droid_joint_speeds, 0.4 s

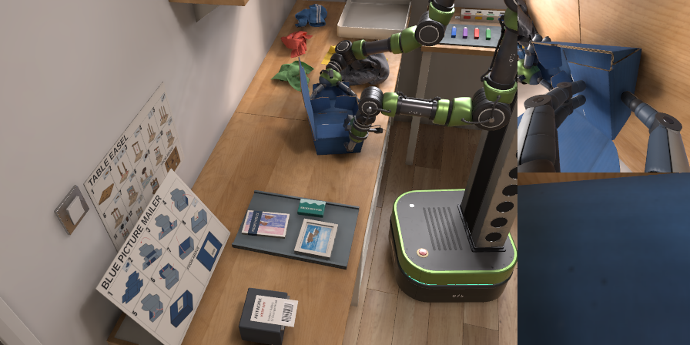R joints 20 8 64 73 -63 146, 520 -170 50, -3 84 -54, -100 -5 -3, 126, tips 0 -97 131, 12 93 135, -12 100 130. L joints -14 -5 99 -3 -79 -74, 478 49 80, 22 -65 -73, 14 76 -63, 50, tips 0 34 145, 12 -33 147, -12 -33 146. Torso joints 719. Base. Camera 618 1395 1221, 10 -71 -70, -99 -5 -10

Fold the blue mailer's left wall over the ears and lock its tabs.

[0.00, 0.00, -0.01, 0.00, 0.00, 0.00, 0.00, 0.000, 0.005, 0.002, 0.000, -0.006, 0.002, 0.000, -0.006, 0.003, 0.00, 0.00, 0.00, 0.00, 0.00, 0.00, 0.63, 0.000, 0.000, 0.000, 0.000, 0.000, 0.000, 0.000, 0.000, 0.000, 0.000, 0.000, 0.000, 0.000]
